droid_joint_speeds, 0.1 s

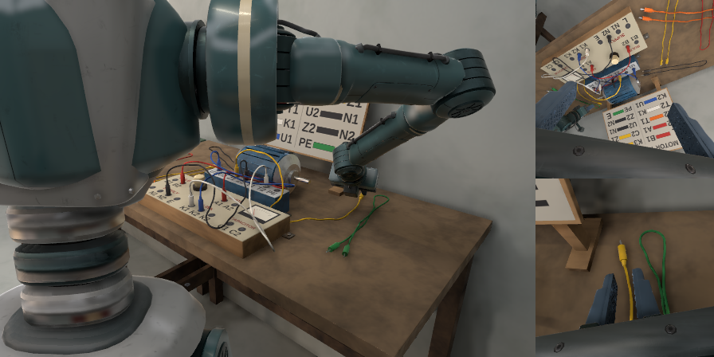R joints 81 71 -121 101 7 -44 -72, 511 -461 54, 71 -30 -64, -39 -92 0, 20. L joints 122 64 -94 117 113 -74 -26, 421 182 401, 32 -42 -85, 95 19 26, 110. Torso joints 452. Base. Camera -429 -255 456, 93 4 -37, 4 -100 0

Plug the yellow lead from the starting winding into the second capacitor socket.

[0.00, -0.11, 0.02, -0.25, 0.09, 0.15, -0.04, 0.82, 0.00, 0.00, 0.00, -0.01, 0.00, 0.00, -0.01, 0.00, 0.000, 0.000, 0.000, 0.00]
